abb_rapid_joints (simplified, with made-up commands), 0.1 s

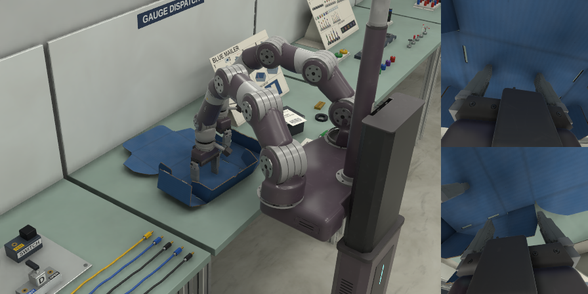R joints -7 44 28 69 -2 36 -68, 537 -136 54, 5 -1 -100, 97 -23 5, 94. L joints -23 47 28 75 0 31 21, 469 15 15, 0 0 -100, -3 -100 0, 93. Torso joints 734. Base. Camera -586 1309 1174, 52 -67 -53, -79 -62 2
T_ROB_R: MoveAbsJ [-6.8,44.2,28.2,68.7,-1.6,36.1,-68.5], v10, fine, tool0;
T_ROB_R: g_MoveTo 94.0;
T_ROB_L: MoveAbsJ [-22.9,46.9,27.7,75.0,0.2,30.5,20.8], v10, fine, tool0;
T_ROB_L: g_MoveTo 93.4;
Set_torso [733.7];
Set_base [0.0,0.0,0.0];

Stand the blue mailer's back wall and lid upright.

T_ROB_R: MoveAbsJ [-6.8,45.9,27.4,67.3,-1.3,37.5,-67.7], v80, fine, tool0;
T_ROB_L: MoveAbsJ [-22.8,48.4,27.8,74.1,0.5,29.9,20.9], v60, fine, tool0;
T_ROB_L: g_MoveTo 94.0;
Set_torso [732.8];
Set_base [0.1,0.0,0.0];
